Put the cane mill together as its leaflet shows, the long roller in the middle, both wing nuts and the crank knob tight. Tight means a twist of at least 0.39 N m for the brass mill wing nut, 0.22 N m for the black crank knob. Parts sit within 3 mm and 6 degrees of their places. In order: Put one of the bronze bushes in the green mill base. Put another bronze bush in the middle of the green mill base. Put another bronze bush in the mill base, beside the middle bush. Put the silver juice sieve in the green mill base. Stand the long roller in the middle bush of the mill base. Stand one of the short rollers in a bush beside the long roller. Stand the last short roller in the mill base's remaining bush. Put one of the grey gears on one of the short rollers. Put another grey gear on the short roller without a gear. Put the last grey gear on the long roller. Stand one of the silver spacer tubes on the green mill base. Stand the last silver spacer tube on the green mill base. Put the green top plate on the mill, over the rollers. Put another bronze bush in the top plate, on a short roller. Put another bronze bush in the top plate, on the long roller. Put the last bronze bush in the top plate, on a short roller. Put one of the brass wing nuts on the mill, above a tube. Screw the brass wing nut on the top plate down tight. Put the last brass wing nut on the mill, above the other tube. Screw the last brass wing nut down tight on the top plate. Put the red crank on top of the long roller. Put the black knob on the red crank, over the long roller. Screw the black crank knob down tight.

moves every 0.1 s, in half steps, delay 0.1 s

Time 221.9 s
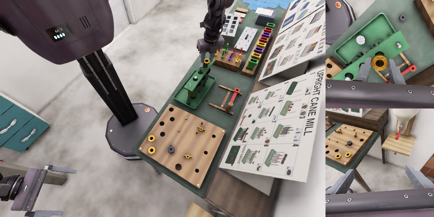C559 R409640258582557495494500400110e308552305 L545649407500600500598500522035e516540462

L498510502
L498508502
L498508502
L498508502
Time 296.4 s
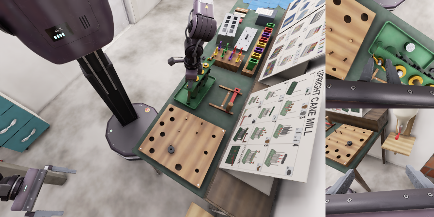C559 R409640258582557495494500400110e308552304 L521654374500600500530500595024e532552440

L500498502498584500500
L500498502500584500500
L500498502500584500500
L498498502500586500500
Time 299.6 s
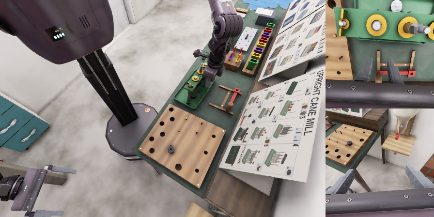C559 R409640258582557495494500400110e308552304 L547658376500600500555500584031e532553440

L532516504500464498500
L530516504500464498500
L530516506498464500500
L532516504498462500500
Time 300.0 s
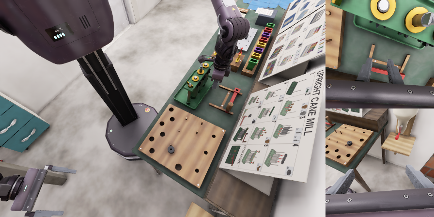C559 R409640258582557495494500400110e308552304 L554662377500600500530501596031e532555438

L532518504500462500500
L530518504500464500500
L530516504500464500500
L532516504500464498500
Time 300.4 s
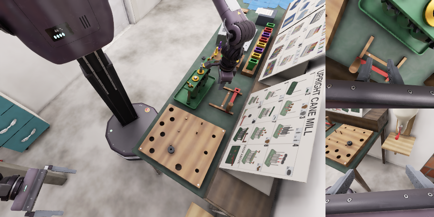C559 R409640258582557495494500400110e308552304 L561666378499600499501501600031e533558435

L532516504500464498500
L530516506500464500500
L530516506500464500500
L532516504500464500500
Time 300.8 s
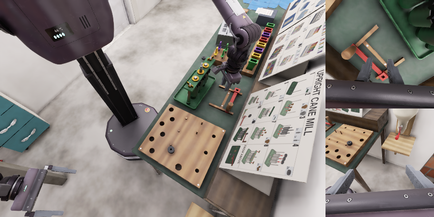C559 R409640258582557495494500400110e308552304 L569670379500600500474500596031e533562432

L532516502500464500500
L532516504500464498500e504514474
L530516504500464498500
L530516504500462500500
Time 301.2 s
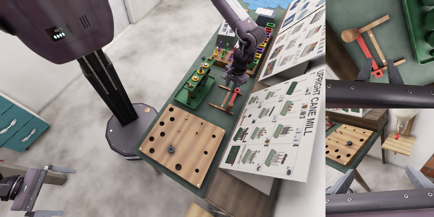C559 R409640258582557495494500400110e308552304 L576674379500600500448500585031e534566427

L530518506500462500500
L530518504500464500500
L530522504500464500500
L530532504500466498500
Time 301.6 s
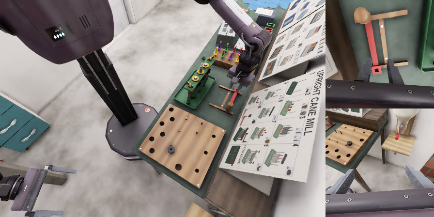C559 R409640258582557495494500400110e308552304 L583679380499600500426500567031e534571420

L526538502500470498500
L516536502500480500500
L506530502500492500500
L500518502500498498500
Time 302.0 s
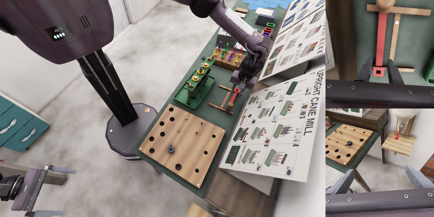C559 R409640258582557495494500400110e308552304 L587687380499600500416500554031e532578410

hold
hold
hold
hold
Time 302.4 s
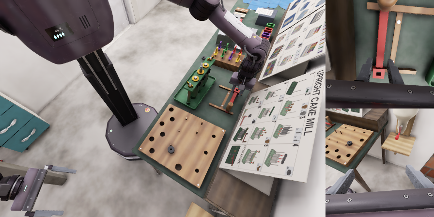C559 R409640258582557495494500400110e308551305 L587688380500600500416500554031e532578409

hold
L496498500
L496496500
hold
hold
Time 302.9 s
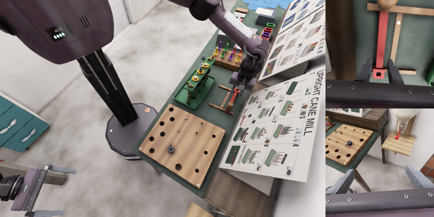C559 R409640258582557495494500400110e308552304 L587687380500600500416500554031e532578410

hold
L498508502
L498518504500498500500
L496528502
L496534502
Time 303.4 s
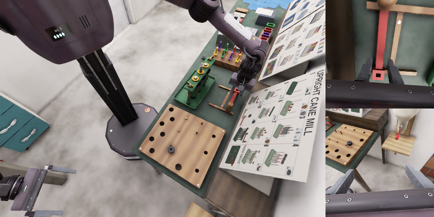C559 R409640258582557495494500400110e308552304 L587690380500600500416500554031e530581405

L494532502500500500500e478526430
L498518502e480518442
L502502498
hold
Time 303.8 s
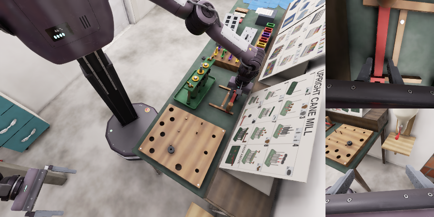C559 R409640258582557495494500400110e308552305 L587696380500600500416500554031e527584394

hold
hold
hold
hold
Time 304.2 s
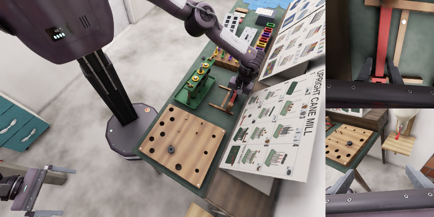C559 R409640258582557495494500400110e308552305 L587696380500600500416500554031e527585394

L496498502500500500477
hold
L496496502
hold
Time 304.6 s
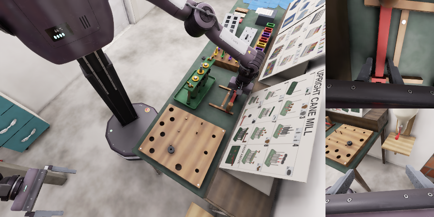C559 R409640258582557495494500400110e308552305 L587696380500600500416500554022e526585394

hold
hold
L492496504e506496516
L492484504e518484544
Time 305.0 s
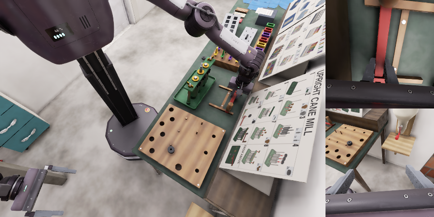C559 R409640258582557495494500400110e308552305 L587696380500600500415500553018e527584395

L494466504e526472570
L490448502e526464582
L476438504498498502500e518462590
L460430504498496502500e508464592
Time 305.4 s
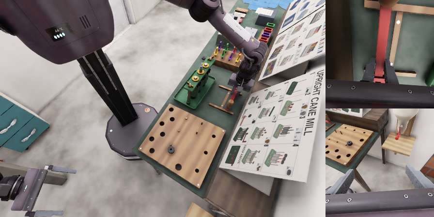C559 R409640258582557495494500400110e308552305 L585687381500600500415500553017e532577414

L448426502498496500500
L438426502500494500500
L428428506500494502500
L426428506498494502500
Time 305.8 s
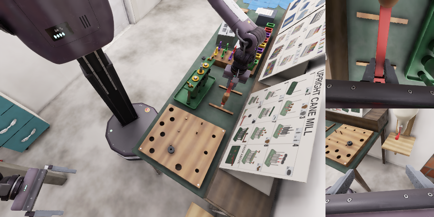C559 R409640258582557495494500400110e308552304 L573671382501600501413501549017e532565433

L424430506498492502500
L424430506498492502500
L424430508498492504500
L426432508500492504500
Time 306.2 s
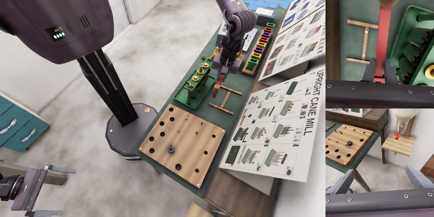C559 R409640258582557495494500400110e308552304 L557656384501600500410501544017e531549443

L426432506500494502500
L426432506498494502500
L424436508498492502500
L426450508500492502500
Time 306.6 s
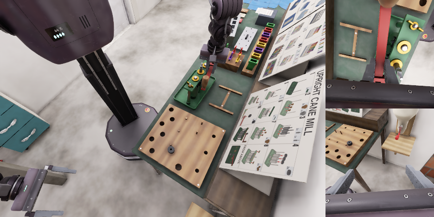C559 R409640258582557495494500400110e308552304 L541641385501600500408501539017e527536449

L436468508500494502500
L464496504
L486516500
L498514500
